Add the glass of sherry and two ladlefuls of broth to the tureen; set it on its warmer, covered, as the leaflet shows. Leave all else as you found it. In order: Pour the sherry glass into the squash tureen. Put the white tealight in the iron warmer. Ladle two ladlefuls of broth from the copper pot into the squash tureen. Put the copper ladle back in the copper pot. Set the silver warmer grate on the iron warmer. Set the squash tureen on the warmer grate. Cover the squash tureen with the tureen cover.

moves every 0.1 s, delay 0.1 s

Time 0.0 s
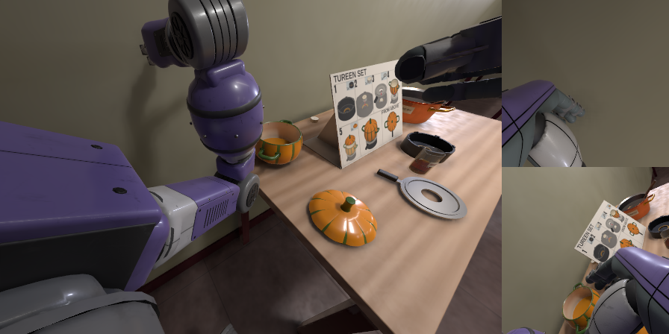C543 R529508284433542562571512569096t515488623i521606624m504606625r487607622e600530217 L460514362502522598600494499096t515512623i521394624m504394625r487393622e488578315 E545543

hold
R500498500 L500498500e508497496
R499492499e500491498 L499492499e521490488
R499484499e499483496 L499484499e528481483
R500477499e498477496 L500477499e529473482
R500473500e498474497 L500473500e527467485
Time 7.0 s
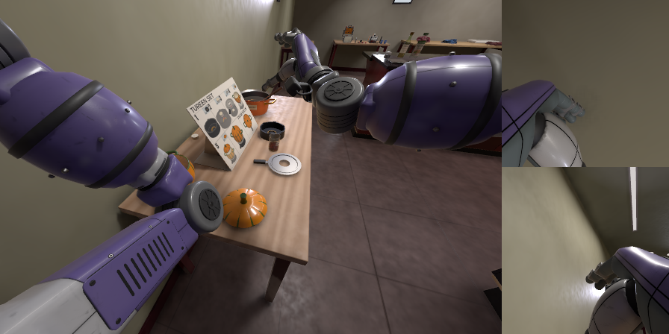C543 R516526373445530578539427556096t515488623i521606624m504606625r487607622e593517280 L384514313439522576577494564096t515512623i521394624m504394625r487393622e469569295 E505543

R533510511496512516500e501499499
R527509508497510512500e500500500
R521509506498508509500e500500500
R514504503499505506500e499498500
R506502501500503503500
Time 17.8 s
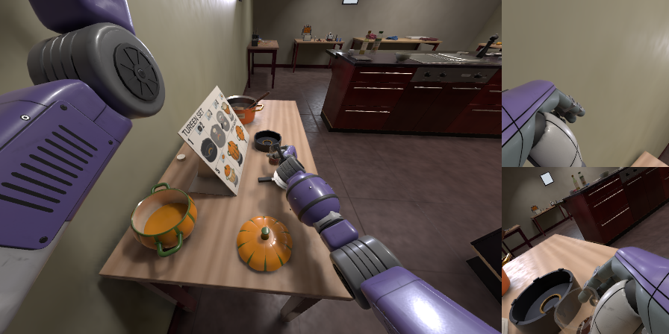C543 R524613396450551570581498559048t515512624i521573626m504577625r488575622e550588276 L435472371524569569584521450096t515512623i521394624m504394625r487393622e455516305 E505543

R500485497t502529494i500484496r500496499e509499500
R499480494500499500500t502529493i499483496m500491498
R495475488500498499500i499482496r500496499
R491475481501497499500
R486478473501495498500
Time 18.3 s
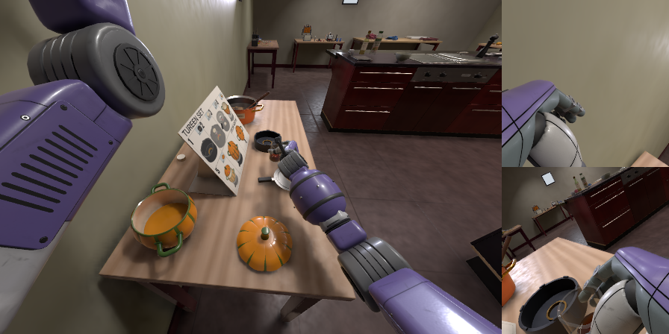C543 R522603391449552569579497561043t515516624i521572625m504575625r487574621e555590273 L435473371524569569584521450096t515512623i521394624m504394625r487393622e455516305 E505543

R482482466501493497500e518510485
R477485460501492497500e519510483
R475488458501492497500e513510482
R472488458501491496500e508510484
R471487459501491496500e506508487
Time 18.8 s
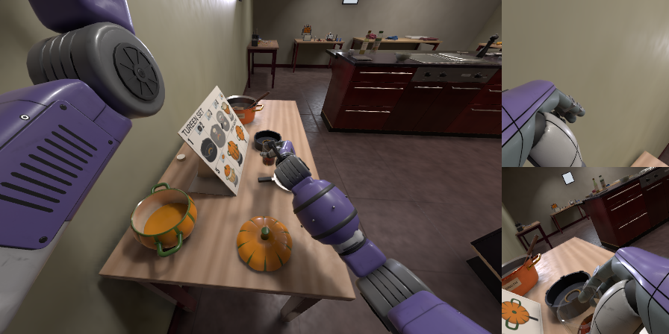C543 R512595373444553564572492569043t515516624i521572625m504575625r487574621e562594266 L435472371524569569584521450096t515512623i521394624m504394625r487393622e455516305 E505543

R470488461501491496500e503506490
R469487463501490496500e500504492
R466487464501489496500e497504495
R464487466501490496500e494502499
R461488468501489496500e494498506
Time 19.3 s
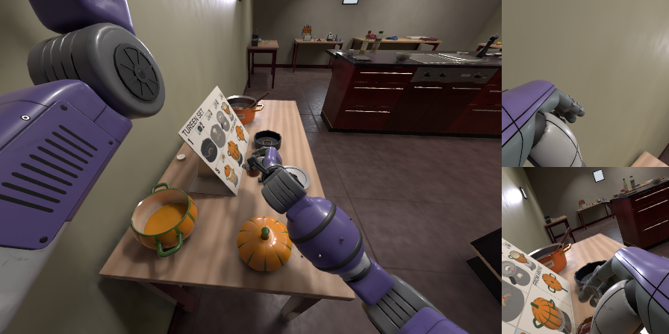C543 R494587350438557554556485581043t515516624i521572625m504575625r487574621e561598260 L435473371524569569584521450096t515512623i521394624m504394625r487393622e455516305 E505543

R459487471502488495500e492495510
R458489475501488495500e486496512
R457489478501488495500e480495513
R455490482501488495500e477494514
R455491486502489495500e476492515
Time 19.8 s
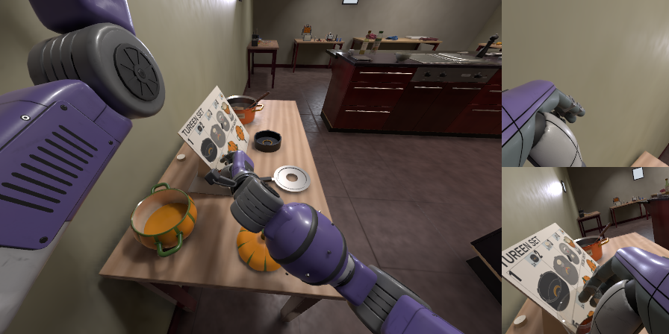C543 R473582336433561543538479590043t515516624i521572625m504575625r487574621e555596265 L435473371524569569584521450096t515512623i521394624m504394625r487393622e455516305 E505543

R462494491501490496500e479491513
R469495494501492497500e483492511
R479496497501494498500
R487498498500496499500
R493499499500498499500
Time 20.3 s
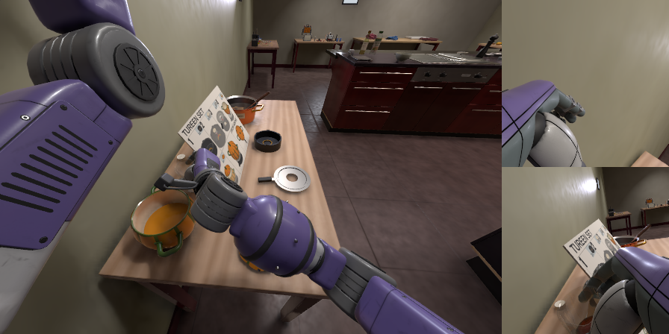C543 R453579331431565532520474595043t515516624i521572625m504575625r487574621e544592272 L435472371524569569584521450096t515512623i521394624m504394625r487393622e455516305 E505543

hold
hold
hold
R500501500502500498500
R498503499504500496500
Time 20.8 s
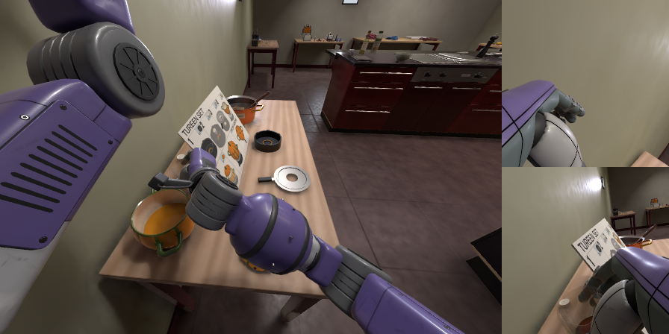C543 R452579331432566532519474595043t515516624i521572625m504575625r487574621e544591272 L435472371524569569584521450096t515512623i521394624m504394625r487393622e455516305 E505543

R496505497506500492500
R495508496509500488500
R494511495511500485500
R492512494512500483500
R491512493513500483500e494491508
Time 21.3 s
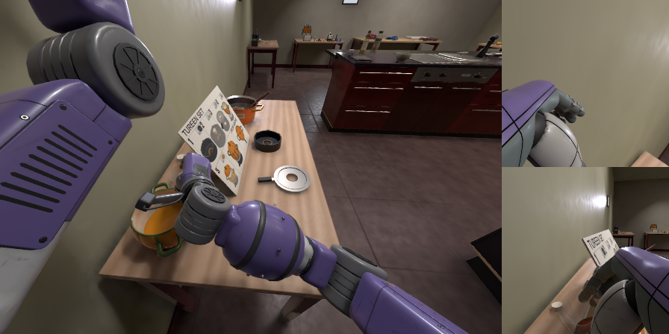C543 R451583330444572541513458590043t516516624i521572625m504575625r487574621e542591273 L435472371524569569584521450096t515512623i521394624m504394625r487393622e455516305 E505543

R491512493513500482500e496483516
R492511494512500483500e496478521
R493510495511500484500e493482516
R494508495511500485500t500529493r501496500
R494505495510500486500e490499500
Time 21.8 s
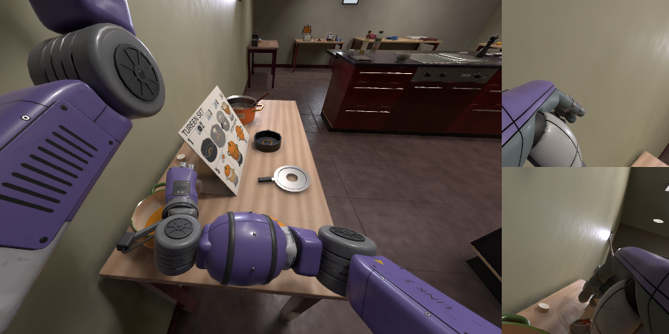C543 R447589327467574559496437577043t516516624i521572625m504575625r487574621e539583280 L435473371524569569584521450096t515512623i521394624m504394625r487393622e455516305 E505543

R495504496509499487500
R496504497509500488500
R496503497509500488500e491502496
R495504497509500487500r501495499e492507492
R495504496509500487500e492509490
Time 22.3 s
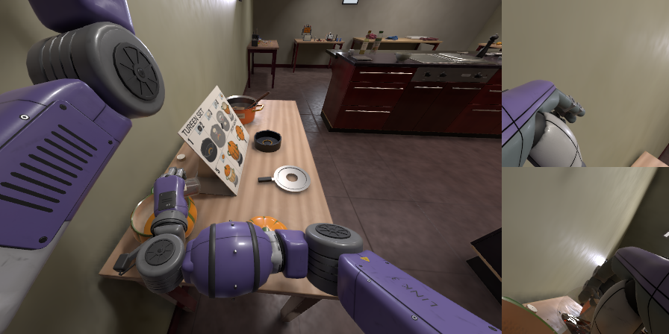C543 R445592325485568572479427565043t516516624i521572625m504575625r488574622e534583279 L435472371524569569584521450096t515512623i521394624m504394625r487393622e455516305 E505543

R495503496509500488500e492509490
R495503496510500488500e493508490
R495502496510500487500e493508491
R494500495510500487500e493507491
R494500495510500486500e493507491
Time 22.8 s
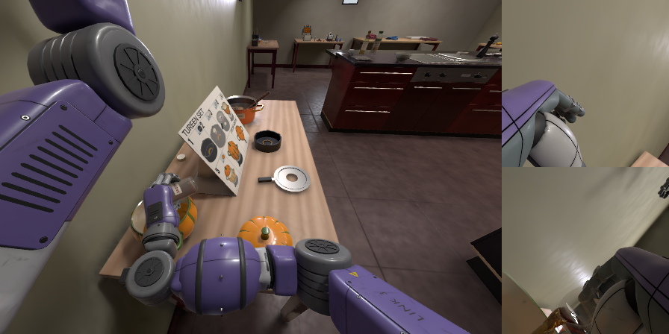C543 R443593324500555583461423551043t516516624i521572625m504575625r488574622e529587274 L435472371524569569584521450096t515512623i521394624m504394625r487393622e455516305 E505543

R494499495510500486500e493506490
R494499495510500486500e494506490
R495500496509499488500e495506491
R495501496508499489500e496507490
R496500497506500492500e496506491
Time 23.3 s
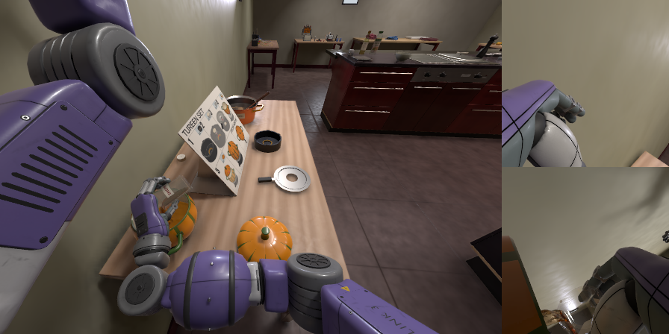C543 R440592322512536593440428535043t516516624i521572625m504575625r488574622e525592268 L435473371524569569584521450096t515512623i521394624m504394625r487393622e455516305 E505543

R497499498504500495500e497504494
hold
hold
hold
hold
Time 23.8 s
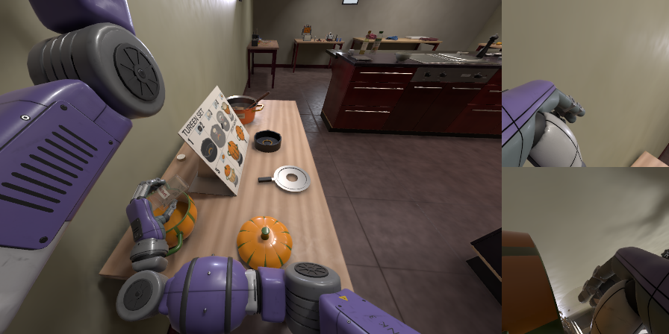C543 R439592321514530594436431532043t516516624i521572625m504575625r488574622e524593266 L435473371524569569584521450096t515512623i521394624m504394625r487393622e455516305 E505543

R501499501499500502500
R503498502496500505500
R505496503493500509500
R506495504490500513500
R507494505488500516500
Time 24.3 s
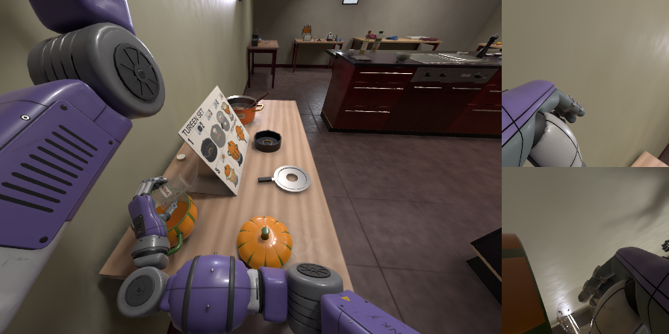C543 R440591322511539592443427537043t516516624i521572625m504575625r488574622e526594265 L435473371524569569584521450096t515512623i521394624m504394625r487393622e455516305 E505543

R508493506487500518500e507500503
R509493506486500519500e509494512
R508494506486501519500e510490516
R508495506486501518500e510489516
R507495506486500519500e512489516
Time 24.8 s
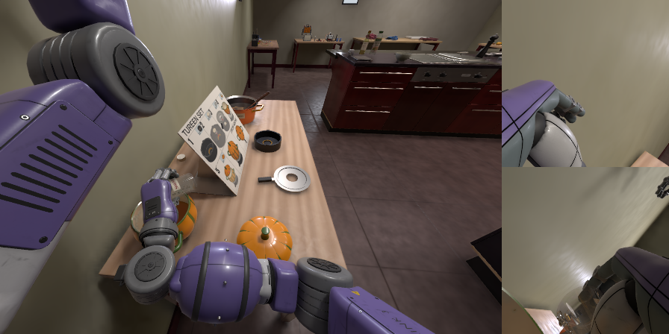C543 R444589324495560580467424555043t516516624i521572625m504575625r488574622e529592269 L435472371524569569584521450096t515512623i521394624m504394625r487393622e455516305 E505543

R506496505486500519500e513489515
R507496505486500518500e513489514
R506494504487500518500e514488514
R506493504487500518500e515487514
R508491505487501517500e515489511
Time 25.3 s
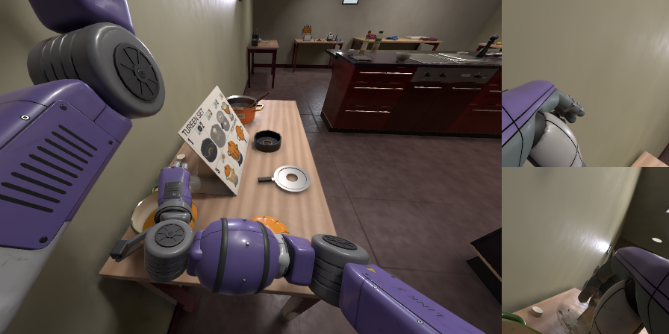C543 R446587326471573562493434575043t516516624i521572625m504575625r488574622e537586277 L435472371524569569584521450096t515512623i521394624m504394625r487393622e455516305 E505543

R512489506487501517500e516497504
R521490507489503517500e519505497
R529493507491506516500e523509492
R539496511492509515500e528511489
R545501513492510514500e531511486
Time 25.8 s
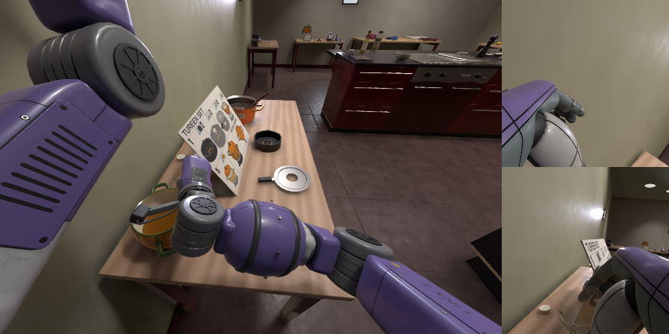C543 R455582329449572548516454587043t515516624i521572625m504575625r488574622e547585278 L435472371524569569584521450096t515512623i521394624m504394625r487393622e455516305 E505543

R548505517493511515500e533511484
R549506521494511515500e529513480
R548508525494511514500e525512480
R546509528495511514500e523506483
R543511531496511512500e519502488
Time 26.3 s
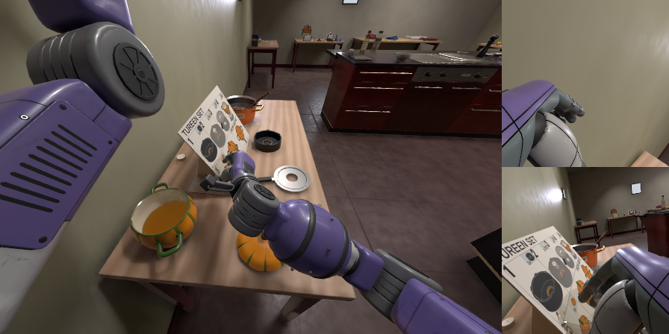C543 R483584341439562550546476586043t515516624i521572625m504575625r488574622e566592267 L435472371524569569584521450096t515512623i521394624m504394625r487393622e455516305 E505543

R539512532497511509500e514500493
R538513535498511507500e509499497
R535512537499510506500e505498501
R533512540499510505500e500496505
R532512542499510504500e496494509
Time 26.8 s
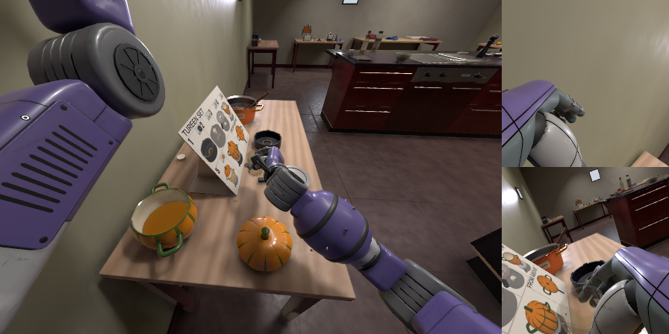C543 R502591358440555558563488577043t515516624i521572625m504575625r488574622e570592266 L435472371524569569584521450096t515512623i521394624m504394625r487393622e455516305 E505543

R528512542499509503500e493493511
R526512542499509503500e490492514
R525511541499508503500
R521510538499507502500
R516513533500506502500e486488516
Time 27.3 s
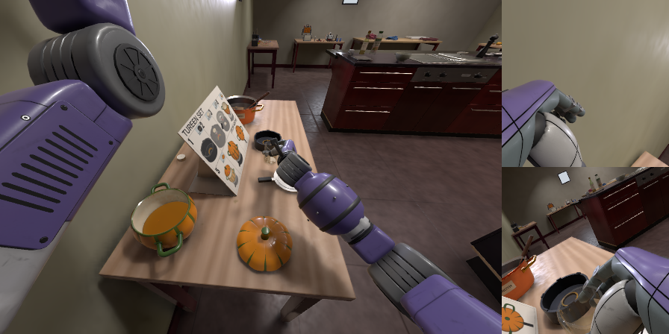C543 R518597382446552566575495566043t515516624i521572625m504575625r488574622e566587272 L435473371524569569584521450096t515512623i521394624m504394625r487393622e455516305 E505543

R512518528500505502500e487489515
R507522519500504501500e486494510
R503524511
R499520505
R498516501
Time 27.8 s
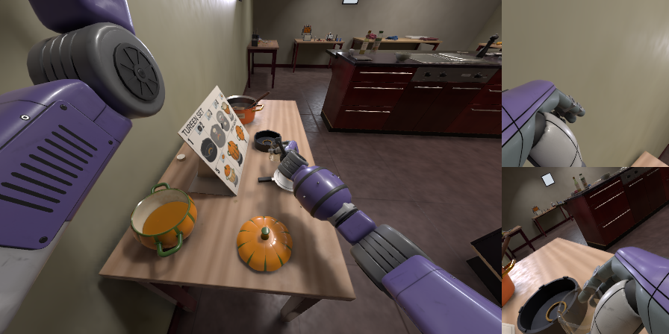C543 R524608395450551570580497559043t515516624i521572625m504575625r488574622e559583278 L435472371524569569584521450096t515512623i521394624m504394625r487393622e455516305 E505543

R499510500
R500506500
hold
hold
R500502499499500500500t500522496i499487497m501494499r500496499
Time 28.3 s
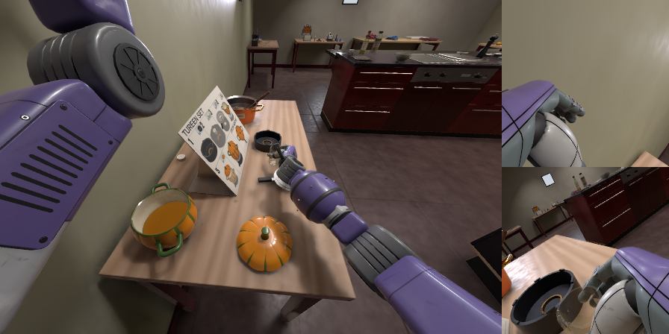C543 R524612396450551570580497559043t515516624i521572625m504575625r488574622e556584279 L435472371524569569584521450096t515512623i521394624m504394625r487393622e455516305 E505543

Rt500507499i500495499m500498499r500499500
R500501500t500499500i500501500m500501500r500501500
Rt500499500i500501500
Rt500499500i500502500m500502500r500502500
Rt500499500i500502500m500503500r500503500
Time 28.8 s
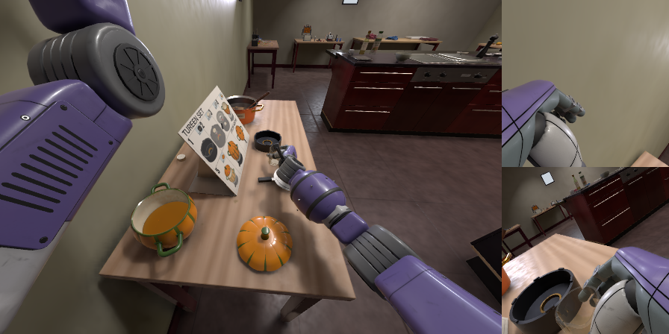C543 R524613396450551570580497559047t516513624i521574626m504576625r488575622e556584279 L435473371524569569584521450096t515512623i521394624m504394625r487393622e455516305 E505543

Rt499496500i500507500m500506500r500507500
Rt499494500i500510500m500507500r500509500
Rt499497500i500507500m500504500r500506500
hold
Rt500501500
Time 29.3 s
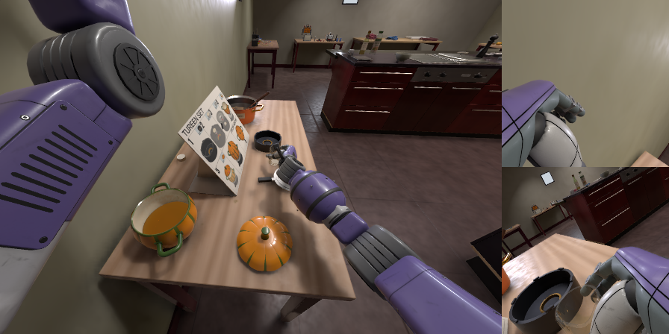C543 R524613396450551570580497559060t515508624i521584626m504584625r488584622e556584278 L435472371524569569584521450096t515512623i521394624m504394625r487393622e455516305 E505543

hold
hold
hold
Rt500497500i500503500m500503501r500503500
R501498499t500492500i500509500m500509501r500509500
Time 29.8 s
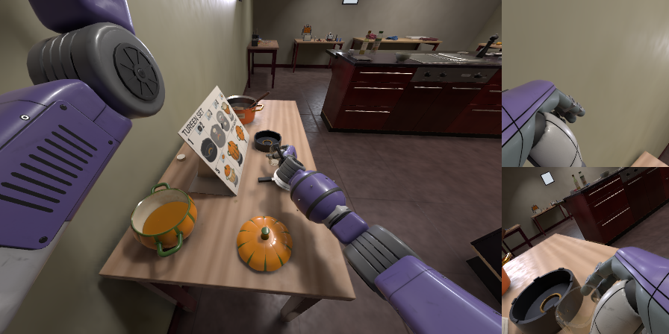C543 R524613396450551570580497559060t515509624i521584626m504584625r488585622e556584278 L435472371524569569584521450096t515512623i521394624m504394625r487393622e455516305 E505543

R503496497t500488500i500512500m500512500r500512500
R505493493
R506490491
R509486488
R510483486
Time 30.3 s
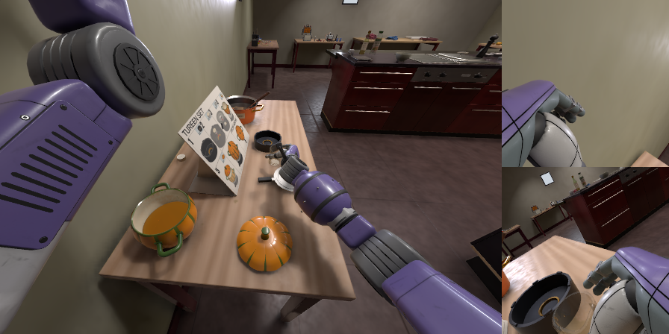C543 R526610393450551570580497559084t515497624i521596626m504596625r488597622e560585276 L435472371524569569584521450096t515512623i521394624m504394625r487393622e455516305 E505543

R512478483e525501490
R513473481e527498490
R513473481e525497490
R512475484e521496492
R508481488
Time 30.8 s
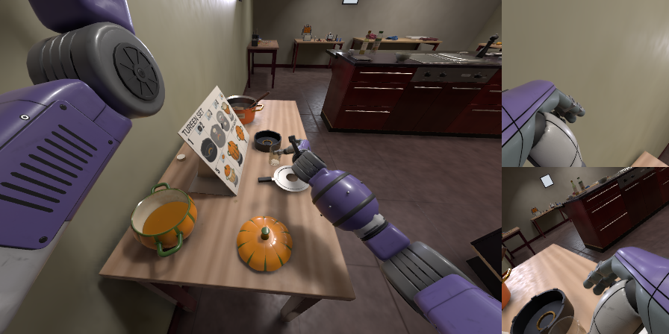C543 R533596383450551570580497559085t515496624i521596626m504596625r488597622e575585270 L435472371524569569584521450096t515512623i521394624m504394625r487393622e455516305 E505543

R505487493
R503494497
hold
R500500500
hold
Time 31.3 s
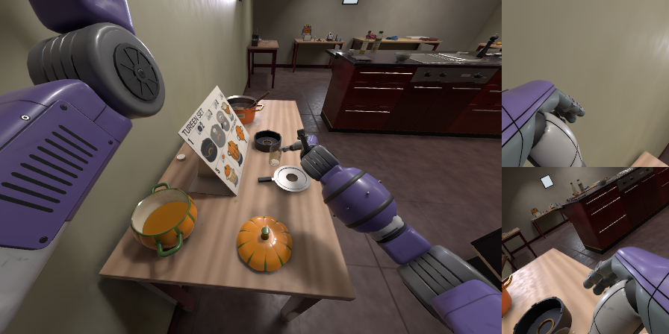C543 R535591380450551570580497559085t515496624i521596626m504596625r488597622e578585269 L435472371524569569584521450096t515512623i521394624m504394625r487393622e455516305 E505543

hold
Li499500500m500507500r500502500
Li497500500m500533494r500520501
Li495500500m501555473r501552487
Lm502549457r502561457
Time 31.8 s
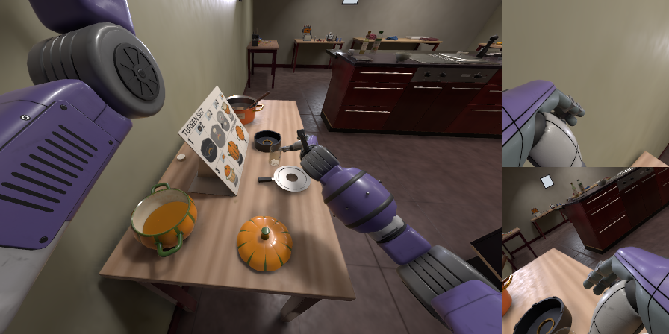C543 R535591380450551570580497559085t515496624i521596626m504596625r488597622e578585269 L435472371524569569584521450090t515512623i519394624m504418622r488408623e455516305 E505543

Li497500500m502525462r502539448
Lm501507480r502512463
Lm500502493r501501488
Lm500501495r500500495
L500501500t500498501i500507502m500500496
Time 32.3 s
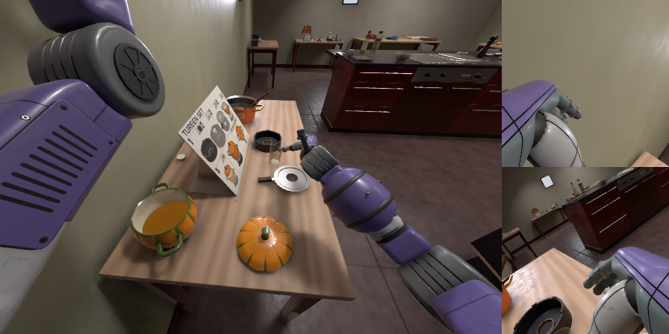C543 R535591380450551570580497559085t515496624i521596626m504596625r488597622e578585269 L435472371524569569584521450071t515512623i515395624m506456578r490460569e455516305 E505543

L500505501500501501500t500492501i500512501
L500511503501502503500t500488501i500515501
L499520505502504506500t500487501i500511500
L499530508502506509500i500510500
L497540511503508512500i500505500
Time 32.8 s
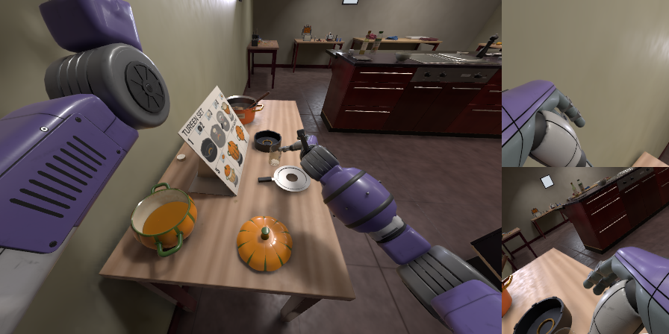C543 R535591380450551570580497559085t515496624i521596626m504596625r488597622e578585269 L435479373522569569580527447048t515498627i515412626m506456574r490460566e455527306 E505543

L494545513503510515500t500497498i500504500e479554500
L492550515502511518500t500492499e461555496
L490552516500512519500t500498500i500506500m500500499r500500499e454552490
L489552517498512519500t500499500i500501500m501500500r501500500e461544486
L488553516497513521500t500499500m500500501r501500500
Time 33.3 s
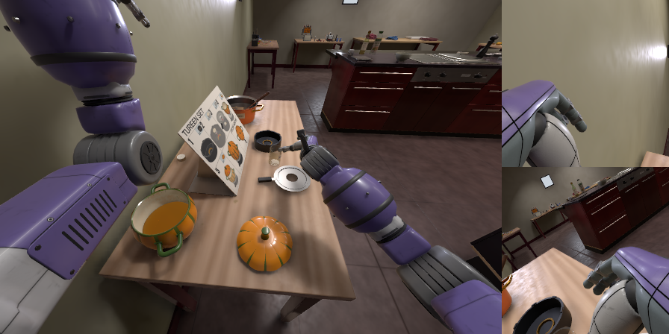C543 R535591380450551570580497560085t515496624i521596626m504596625r488597622e578585269 L431505380513573567556551434039t515492624i515420626m506456574r490460566e437554303 E505543

L488553515496514521500t500496500i500497500m500500501r500500501
L488552515494513521500r499500500
L489553514493513521500
L491554513492514520500
L493555511491514520500
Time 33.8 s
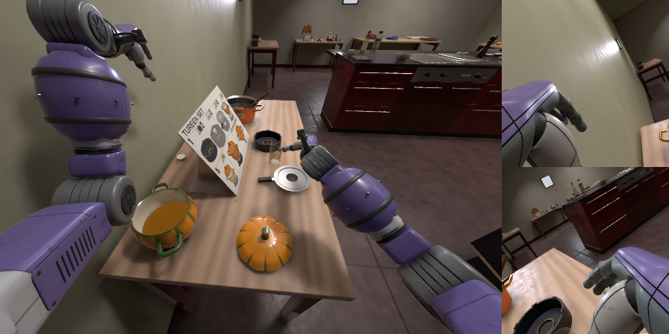C543 R535591380450551570580497560085t515496624i521596626m504596625r488597622e578585269 L424535388497582558515557419037t515489624i515418626m506456575r490460566e425568294 E505543

L494554510492514520500
L495553509492513518500
L497554508491513517500
L499556506491513517500
L500556505491513517500
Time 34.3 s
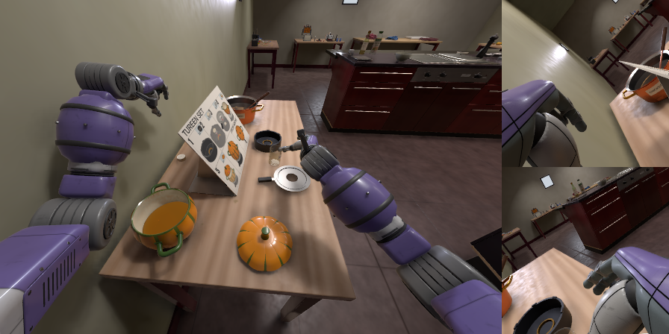C543 R535591380450551570580497559085t515496624i521596626m504596625r488597622e578585269 L421565393480586546475541412037t515489624i515418626m506456575r490460566e418574288 E505543

L501556505491513516500
L502557504492513515500
L504556503492512515500
L504552503493511514500
L505545502494510511500
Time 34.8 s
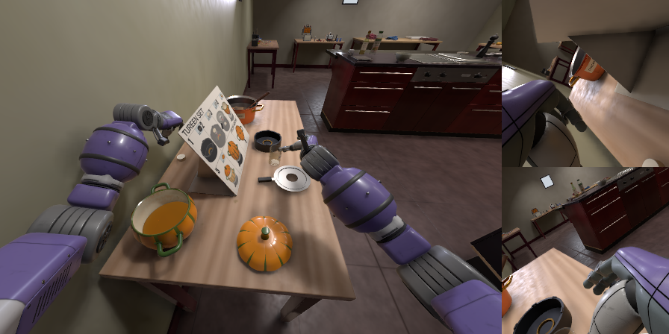C543 R535591380450551570580497559085t515496624i521596626m504596625r488597622e578585269 L421593395466585539448517417037t515489624i515418626m506456575r490460566e418576286 E505543

L504537501495508508500
L502524501496505506500
L501515501498503504500
L501507500
hold
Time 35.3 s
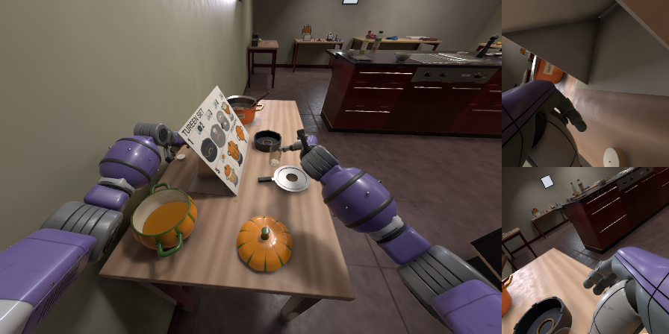C543 R535591380450551570580497559085t515496624i521596626m504596625r488597622e578585269 L422610395458583537436502423037t515489624i515418626m506456575r490460566e421576287 E505543

L500500500
hold
hold
L499502501t500496500i500505500m500500499r500500499
L497506503t500499500i500501500r501500500
